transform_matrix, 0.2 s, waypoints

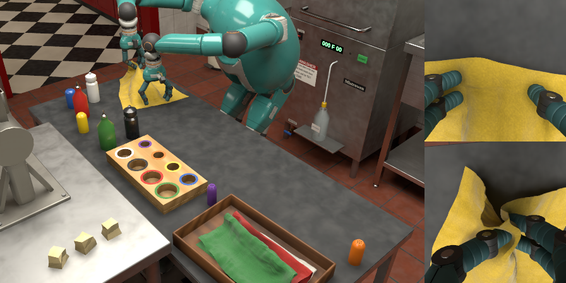R 556 -107 77, 0 0 -100, -100 3 0, 0, tips 0 8 141, 12 19 146, -12 23 145. L 577 85 17, 0 0 -100, 98 -21 0, 66, tips 0 42 145, 12 -41 146, -12 -41 146. Base. Camera 1412 1410 902, -53 -62 -57, -76 64 0
right matrix: -0.026 -1.000 -0.001 0.556 -1.000 0.026 0.002 -0.107 -0.002 0.001 -1.000 0.077; gripper: 0.000; thumb: 0.000 0.008 0.141; index: 0.012 0.019 0.146; middle: -0.012 0.023 0.145
left matrix: 0.207 0.978 -0.001 0.577 0.978 -0.207 -0.004 0.085 -0.004 0.000 -1.000 0.017; gripper: 0.066; thumb: 0.000 0.042 0.145; index: 0.012 -0.041 0.146; middle: -0.012 -0.041 0.146
base: 0.000 0.000 0.000

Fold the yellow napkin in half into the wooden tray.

right matrix: -0.026 -1.000 -0.001 0.556 -1.000 0.026 0.002 -0.107 -0.002 0.001 -1.000 0.076; thumb: 0.000 0.025 0.127; index: 0.012 -0.005 0.136; middle: -0.012 0.010 0.140
left matrix: 0.206 0.979 0.000 0.577 0.978 -0.206 -0.005 0.085 -0.005 0.001 -1.000 0.015; gripper: 0.046; thumb: 0.000 0.037 0.145; index: 0.012 -0.036 0.146; middle: -0.012 -0.036 0.146
